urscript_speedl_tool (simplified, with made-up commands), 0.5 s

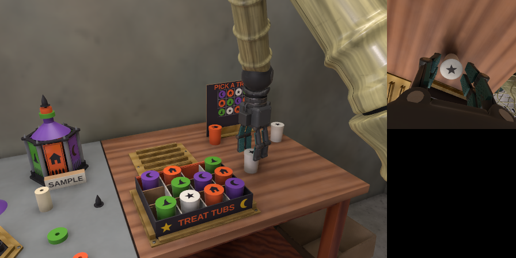R 174 428 814, 0 100 0, 56 0 -83, 57. Base. Camera 1302, -1 40 92, 100 1 0

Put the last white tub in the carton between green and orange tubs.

speedl(in_tool([0.000, 0.000, 0.002, 0.00, 0.00, 0.00]), a=5)
rq_move(168)
set_base([0.000, 0.000, 0.000])
